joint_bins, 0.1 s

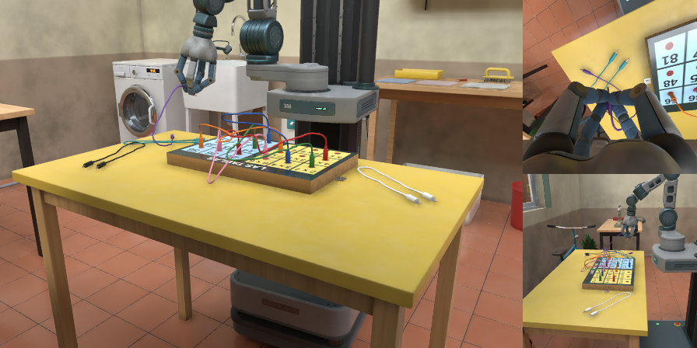R joints 91 -82 -9 140 16 42 -39, 301 -279 174, 7 -22 -97, 95 32 -1, 11, tips 0 -13 153, 8 0 151, 0 18 156, -19 0 156. Torso joints 572. Base. Camera 1447 556 349, -84 -44 -31, -46 89 -1

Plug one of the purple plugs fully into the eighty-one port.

152 76 143 118 141 128 174 0 128 128 128 128 128 128 128 128 128 128 128 128 128 128 128 128
